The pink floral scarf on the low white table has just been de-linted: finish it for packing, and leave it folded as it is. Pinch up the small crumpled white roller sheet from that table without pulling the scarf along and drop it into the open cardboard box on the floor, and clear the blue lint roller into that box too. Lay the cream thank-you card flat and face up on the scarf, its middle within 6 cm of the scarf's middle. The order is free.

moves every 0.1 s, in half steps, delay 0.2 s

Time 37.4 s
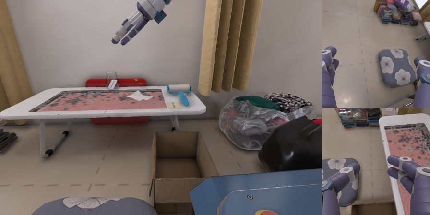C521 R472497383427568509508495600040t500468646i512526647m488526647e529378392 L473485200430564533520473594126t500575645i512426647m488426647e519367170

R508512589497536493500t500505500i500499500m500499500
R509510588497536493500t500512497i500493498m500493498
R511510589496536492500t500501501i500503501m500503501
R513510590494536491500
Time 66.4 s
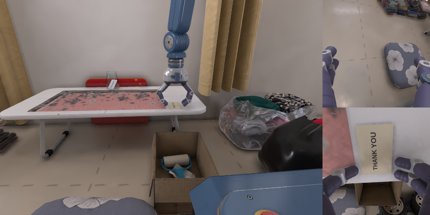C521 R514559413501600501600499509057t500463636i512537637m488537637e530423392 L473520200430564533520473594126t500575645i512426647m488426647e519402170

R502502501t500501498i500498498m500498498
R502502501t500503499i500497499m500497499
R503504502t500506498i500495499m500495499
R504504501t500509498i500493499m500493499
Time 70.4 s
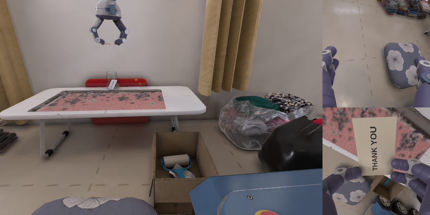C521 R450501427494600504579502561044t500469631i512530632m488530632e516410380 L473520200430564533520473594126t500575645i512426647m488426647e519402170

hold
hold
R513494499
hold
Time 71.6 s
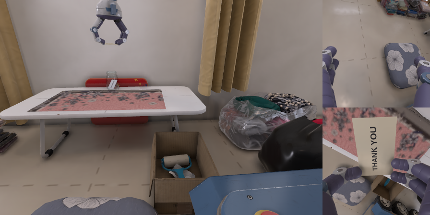C521 R451502427493600504579503561044t500469631i512530632m488530632e516410381 L473520200430564533520473594126t500575645i512426647m488426647e519403170

R509536497e486570486 L503538499e487552516
R509544497e484576485 L502546501e485558519
R509546497e484580485 L503550499e485562519
R509540497e486574486 L503544499e487556516
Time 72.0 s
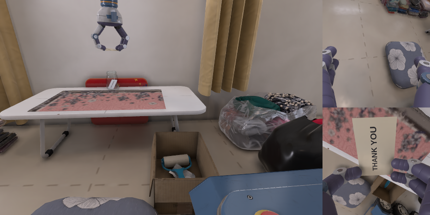C521 R451510427493600504579503561044t500469631i512530632m488530632e516419380 L473528200430564533520473594126t500575645i512426647m488426647e518411170

R511536495e487570487 L503540499e488552514
R509534497e487568487 L502538501e488550514
R509538497e487572487 L502540501e488552514
R509536497e487568487 L503538499e492550512
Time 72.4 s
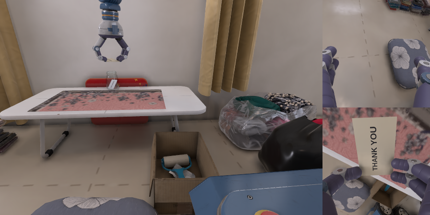C521 R451520427494600504579502561044t500469631i512530632m488530632e516429380 L473538200430564533520473594126t500575645i512426647m488426647e518421171

R509534497e487568487 L503538499e491550511
R509536497e487570487 L501538498e490552512
R508536496e487568487 L501538498e490552512
R508532496e489562488 L503534499e492548512
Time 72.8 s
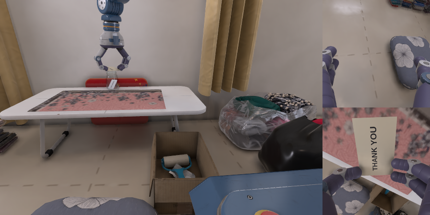C521 R451529428493600504579502561044t500469631i512530632m488530632e515438380 L473547200430564533520473594126t500575645i512426647m488426647e518430171

R509532497e489564488 L503536499e492550512
R509536497e489566488 L502538501e491550513
R508538496e489568488 L502540501e490552512
R508538496e489568488 L503540499e490552512
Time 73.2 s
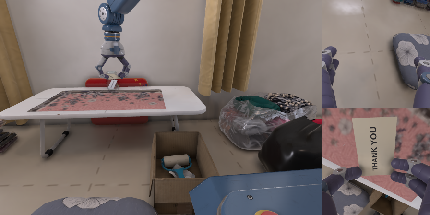C521 R451537428493600504579502561044t500469631i512530632m488530632e515447380 L473555200430564533520473594126t500575645i512426647m488426647e518439171

R509534497e489566488 L503536499e491550511
R509532497e491564489 L502536501e492548512
R508530496e491562489 L500534500e494548508
R508526496e491556492 L501528498e497542505
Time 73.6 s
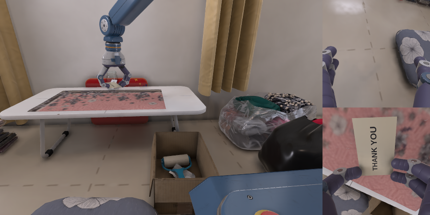C521 R451546428494600504579502561044t500469631i512530632m488530632e515456380 L473564200430564533520473594126t500575645i512426647m488426647e518447171

R507514497 L503516499e496530507
R508504498
hold
hold
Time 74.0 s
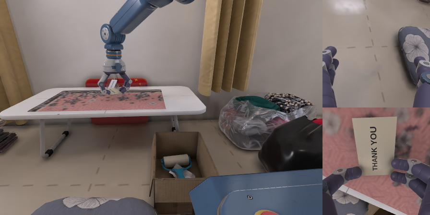C521 R451551428494600504579502561044t500469631i512530632m488530632e516461380 L473570201430564533520473594126t500575645i512426647m488426647e519452170

hold
hold
R504514501504500501500
R499532504507502500500
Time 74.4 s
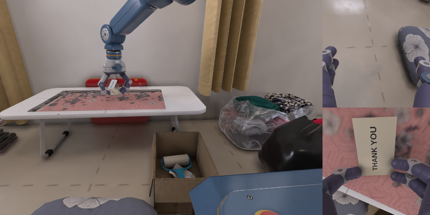C521 R451551428494600504579502561044t500469631i512530632m488530632e516461380 L473570201430564533520473594126t500575645i512426647m488426647e519452170

R499536504507502500500
R503526499
R507510497
hold
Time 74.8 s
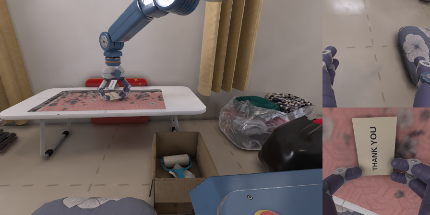C521 R449558429494599509579500561044t500469631i512530632m488530632e513470378 L473570201430564533520473594126t500575645i512426647m488426647e519452170

Rt500505497i500496498m500496498
Rm500497498
Rt500503499i500498499m500499499
R509494494t500499501i500503503m500503503
R509492494t500493506i500506506m500506506
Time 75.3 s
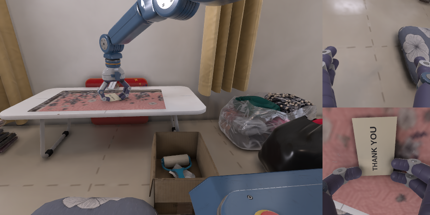C521 R449559430494599509579500561044t500469630i512531632m488530632e513471377 L473570201430564533520473594126t500575645i512426647m488426647e519452170

R509490494t500493505i500506504m500506504
R511490495t500493507i500507507m500507507
R512490493i500507507m500507507
Ri500504505m500503504
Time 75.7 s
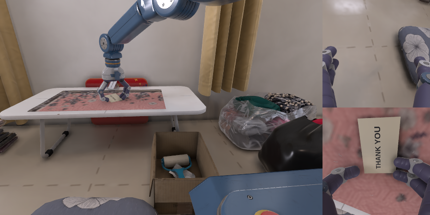C521 R449558430494599509579500561056t500463636i512536637m488536637e513471377 L473570201430564533520473594126t500575645i512426647m488426647e519452170

Ri500500501
Ri500498499
hold
R509496497502500501500t500497504i500502503m500503504
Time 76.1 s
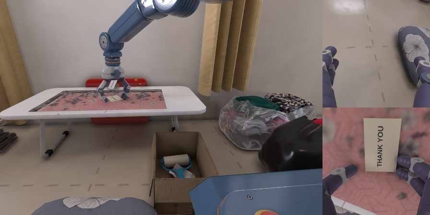C521 R449558429494599509579500561064t500460640i512542643m488541642e513470378 L473570201430564533520473594126t500575645i512426647m488426647e519452170

R510486499508500503500t500496504m500504504
R510476499512496503500t500494505i500505504m500507505
R508468496516492505500t500489503i500510502m500513503
R509462494517490507500m500509501
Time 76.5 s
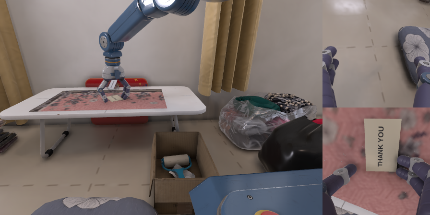C521 R449556430493599512579498561070t500456643i512543645m488544645e514463379 L473570201430564533520473594126t500575645i512426647m488426647e519452170

R509460494517490507500m500504499
R512464496518490505500
R514466493519490503500
R517468492518488505500
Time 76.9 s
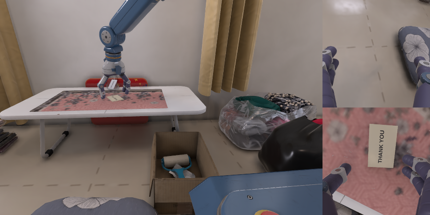C521 R450549429487596523575494566089t500447646i512552647m488553647e520449382 L473570201430564533520473594126t500575645i512426647m488426647e519452170

R518470490517488504500
R521472490516490501500
R526472486517490499500
R530474484516490501500
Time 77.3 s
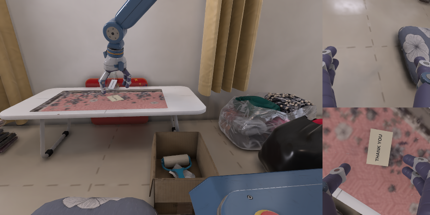C521 R452543428482592534569487571089t500446646i512553646m488553646e528442387 L473570201430564533520473594126t500575645i512426647m488426647e519452170

R533472479516490501500
R537472477517490499500
R545476472520492499500
R551476469520492499500
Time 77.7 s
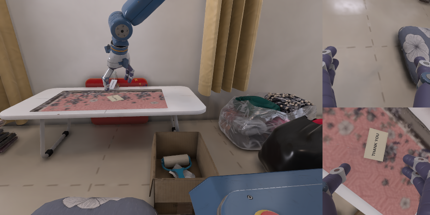C521 R457538424478587544564479574089t500446646i512553646m488553646e539439393 L473570201430564533520473594126t500575645i512426647m488426647e519452170

R550480468519492500500
R543482471516494501500
R529488485510498499500
R517494499
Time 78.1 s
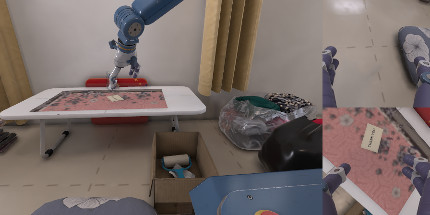C521 R465534416475580554559469574089t500446646i512553646m488553646e551446400 L473570201430564533520473594126t500575645i512426647m488426647e519452170

hold
hold
hold
hold
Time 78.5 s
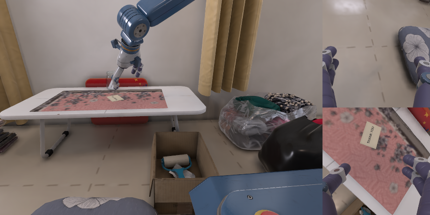C521 R466533415475579556559466574089t500446646i512553646m488553646e551447401 L473570201430564533520473594126t500575645i512426647m488426647e519452170

hold
hold
hold
hold
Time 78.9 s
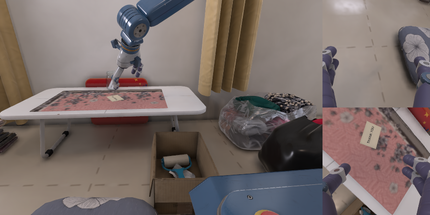C521 R466533415475579556559466574089t500446646i512553646m488553646e551447401 L473570201430564533520473594126t500575645i512426647m488426647e519452170

hold
hold
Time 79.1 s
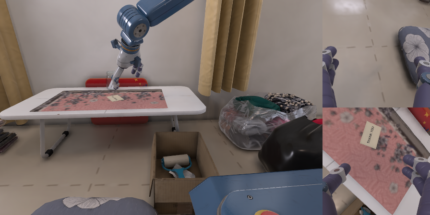C521 R466533415475579556559466574089t500446646i512553646m488553646e551447401 L473570201430564533520473594126t500575645i512426647m488426647e519452170

hold
hold
hold
hold
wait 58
done
